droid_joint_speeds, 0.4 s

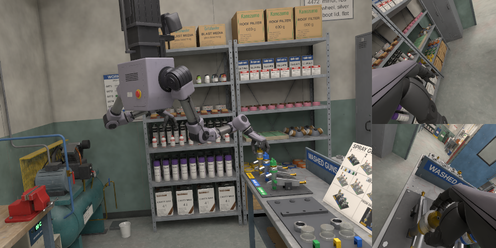R joints 22 -9 72 -41 -75 62, 579 -277 145, 1 0 -100, 56 -83 0, 44, tips 11 16 124, 23 75 126, 5 75 125, -12 43 56, -28 41 50. L joints -15 48 137 28 -76 34, 401 362 283, 0 0 -100, -100 0 0, 96, tips 15 12 123, 26 -105 124, 5 -106 125, -16 -106 122, -40 -102 103. Torso joints 654. Base. Camera -892 -1358 583, 64 76 -13, 76 -65 -8

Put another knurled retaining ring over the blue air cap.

[0.05, -0.03, 0.25, 0.01, -0.24, -0.19, 0.41, 0.008, -0.008, 0.000, 0.003, 0.013, 0.000, 0.000, 0.013, -0.001, 0.000, -0.004, 0.020, 0.002, -0.008, 0.020, 0.00, 0.00, 0.00, 0.00, 0.00, 0.00, 0.00, 0.000, 0.000, 0.000, 0.000, 0.000, 0.000, 0.000, 0.000, 0.000, 0.000, 0.000, 0.000, 0.000, 0.000, 0.000, 0.000, 0.000, 0.000, 0.000]
